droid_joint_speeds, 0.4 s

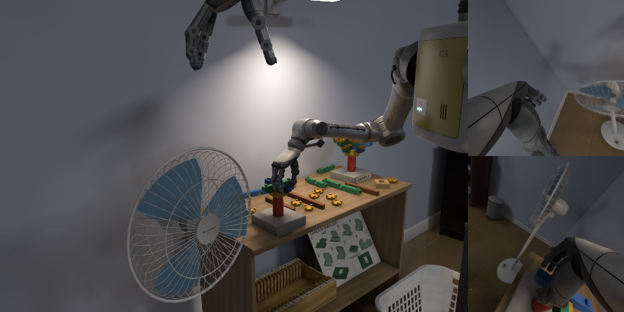R joints -13 47 -4 127 55 -62 -10, 443 -368 166, 1 7 -100, 82 57 5, 42, tips 14 22 134, 25 80 136, 7 80 135, -11 43 71. L joints -49 136 71 116 92 -63 63, 599 269 630, 0 0 -100, -100 0 0, 104, tips 9 10 133, 25 -112 135, 6 -113 135, -11 -113 131. Torso joints 887. Base. Camera 586 893 629, 3 -97 -26, -100 -2 -5

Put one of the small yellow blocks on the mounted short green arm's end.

[0.03, 0.09, 0.09, 0.05, 0.12, -0.07, 0.08, 0.59, 0.000, 0.000, 0.000, 0.000, 0.000, 0.000, 0.000, 0.000, 0.000, 0.000, 0.000, 0.000, 0.00, 0.00, 0.00, 0.00, 0.00, 0.00, 0.00, 0.00, 0.000, 0.000, 0.000, 0.000, 0.000, 0.000, 0.000, 0.000, 0.000, 0.000, 0.000, 0.000, 0.000, 0.000, 0.000, 0.000]
